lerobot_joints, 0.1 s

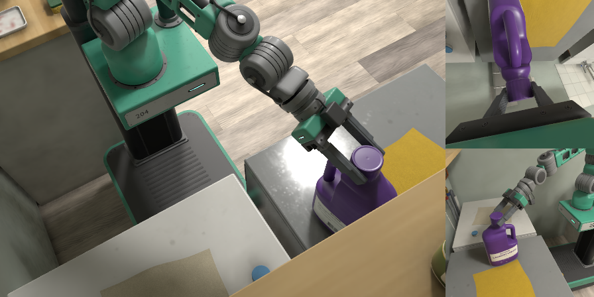R joints -19 -9 44 81 -4 6 -2, 678 238 267, 78 34 -53, -40 92 1, 56. Torso joints 530. Camera 933 -140 1007, -49 19 -85, 49 87 -8
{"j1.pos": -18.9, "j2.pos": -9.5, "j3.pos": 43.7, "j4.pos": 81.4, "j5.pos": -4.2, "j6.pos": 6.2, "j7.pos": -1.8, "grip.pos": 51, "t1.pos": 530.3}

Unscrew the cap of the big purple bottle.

{"j1.pos": -16.1, "j2.pos": -8.2, "j3.pos": 43.9, "j4.pos": 81.0, "j5.pos": -10.2, "j6.pos": 7.3, "j7.pos": -5.4, "grip.pos": 40, "t1.pos": 529.5}
